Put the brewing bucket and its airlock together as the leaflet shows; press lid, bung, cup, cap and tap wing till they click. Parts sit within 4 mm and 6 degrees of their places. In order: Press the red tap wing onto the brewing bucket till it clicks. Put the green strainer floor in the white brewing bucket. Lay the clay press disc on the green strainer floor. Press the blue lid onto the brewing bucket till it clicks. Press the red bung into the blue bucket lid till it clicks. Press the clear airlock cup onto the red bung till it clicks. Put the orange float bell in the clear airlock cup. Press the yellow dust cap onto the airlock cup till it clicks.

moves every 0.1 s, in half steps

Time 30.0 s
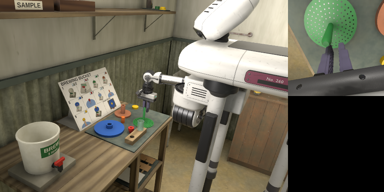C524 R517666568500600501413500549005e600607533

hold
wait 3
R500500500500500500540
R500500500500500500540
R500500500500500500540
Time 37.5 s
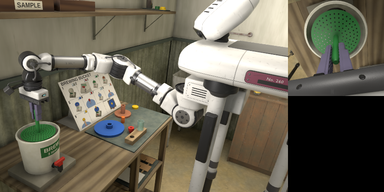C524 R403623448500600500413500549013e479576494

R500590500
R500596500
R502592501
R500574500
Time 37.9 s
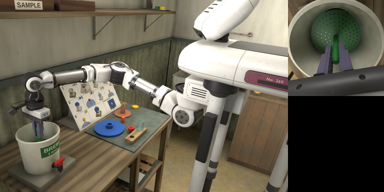C524 R403643448500600500413500549013e478584498

R501554498
R501536498
R500524500
R500512500
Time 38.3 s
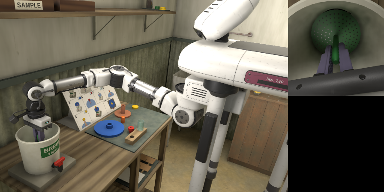C524 R403650448500600500413500549013e477589499

R500504500
hold
hold
R500502500501500498519
hold
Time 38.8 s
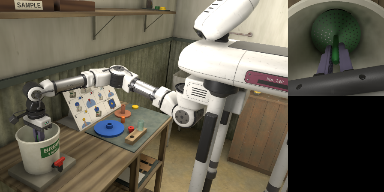C524 R403650448500600500413499549013e477589499

hold
hold
hold
hold
hold
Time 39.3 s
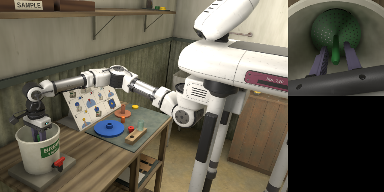C524 R403651448500600500413500549032e477589499

hold
R500476500
R500448500
R500430500
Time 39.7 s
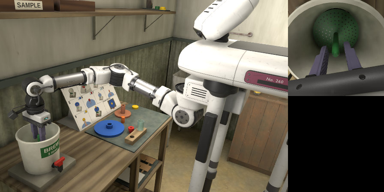C524 R403644448500600500413500549032e477586498

R503428505
R514438527
R530452555
R543468578
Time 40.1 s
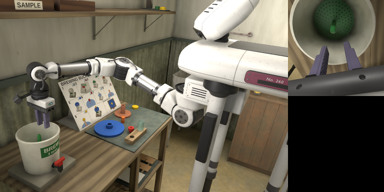C524 R407631456500600501413500549032e481580502

R551480590
R553490594
R555494595498500499522
R555498595
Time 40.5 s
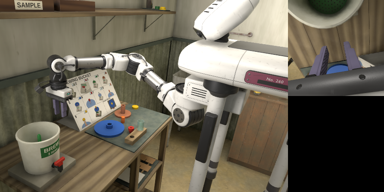C524 R417629473500600500413500549032e495577517

R555502595500500500500
R553504594
R553504594
R555506595
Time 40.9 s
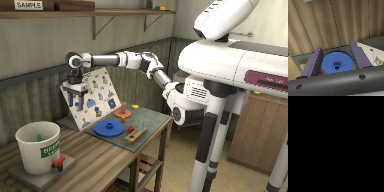C524 R430630496500600500413500549054e511578530

R555508595
R555508595
R553510594
R553512594
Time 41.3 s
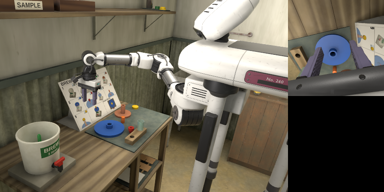C524 R442632517500600500413500549054e528580537

R553514594
R553514594
R555514595
R555516595
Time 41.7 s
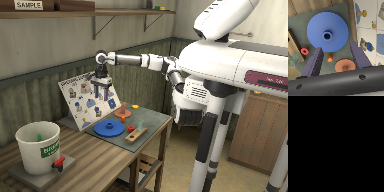C524 R454635537500600500413500549054e542583542

R553518594
R552520592
R552522592
R552524592
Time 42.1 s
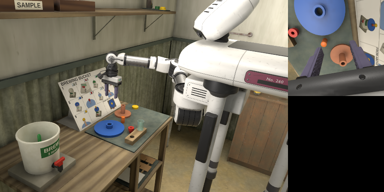C524 R465639557500600500413500549054e553587543

R552528592
R553532591
R550536588
R546544577
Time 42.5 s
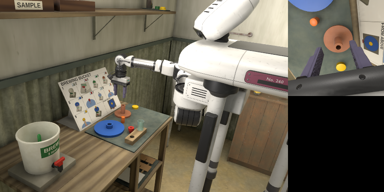C524 R476647576500600500413500549054e559591544

R537548563
R521546537
R507540513
R500524503
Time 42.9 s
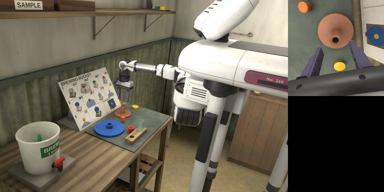C524 R480656583500600500413500549054e561597545

hold
hold
hold
R500520497
R501540496
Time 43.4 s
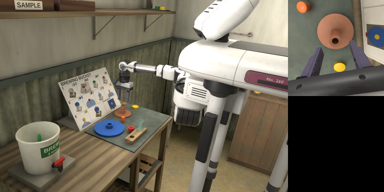C524 R480658583500600500413500549054e561598545

R501554498
R502554501500500500460
R500544500500500500460
R500528500500500500460
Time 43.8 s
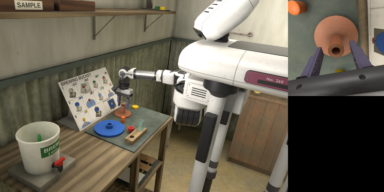C524 R480669583501600500413501549054e561603545

R500514500
R500504500502500501460
hold
hold
